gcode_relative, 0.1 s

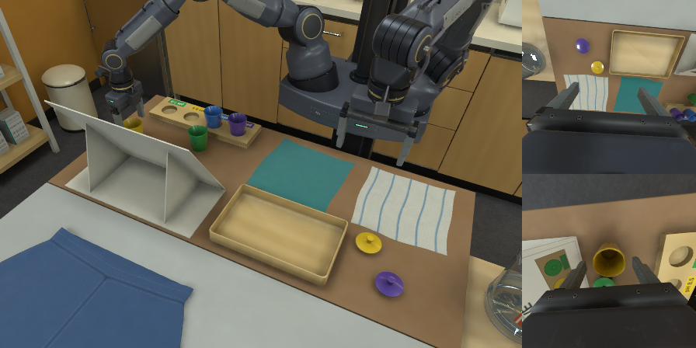R 420 -607 75, -1 0 -100, -100 -1 1, 85. L 532 129 329, 0 0 -100, 0 -100 0, 110. Base. Camera 1170 180 822, -66 -30 -69, -43 90 3

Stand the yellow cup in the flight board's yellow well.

T1 G91 G1 X-0.1 Y-0.3 Z-7.4
